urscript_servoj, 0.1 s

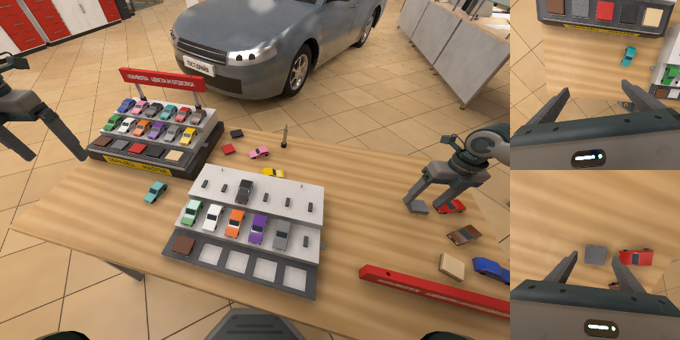R joints 75 80 -86 103 85 -80 31, 491 -552 40, 0 0 -100, -13 -99 0, 84. L joints 98 76 -83 104 96 -104 29, 505 520 239, 0 0 -100, 0 -100 0, 128. Torso joints 673. Base. Head 0 48. Camera 133 0 597, 67 0 -74, 0 -100 0
servoj([1.3041, 1.3961, -1.5037, 1.8058, 1.4787, -1.3907, 0.5441]) # right
rq_move(88) # right
servoj([1.7144, 1.3336, -1.4403, 1.8218, 1.6714, -1.8177, 0.5029]) # left
rq_move(0) # left
set_torso([0.673])
set_base([0.000, 0.000, 0.0000])
set_head([0.0006, 0.8374])

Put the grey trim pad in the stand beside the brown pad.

servoj([1.2704, 1.3856, -1.5158, 1.7916, 1.4615, -1.3462, 0.5447]) # right
set_base([0.000, 0.000, -0.0003])
set_head([-0.0023, 0.8372])
